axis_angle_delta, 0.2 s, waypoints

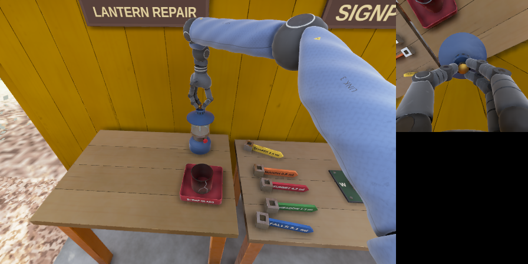R 971 60 315, 0 -1 -100, 50 87 -1, 13, tips 0 -19 176, 15 17 177, -15 17 177. Camera 144 5 800, 77 7 -63, 8 -100 0

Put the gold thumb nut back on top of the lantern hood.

position: 0.0 0.2 -0.2; rotation: 0.00 0.00 -1.00 24.0; gripper: 0.1; thumb: 0.0 1.0 -0.3; index: 0.0 -0.9 -0.2; middle: 0.0 -0.6 -0.2
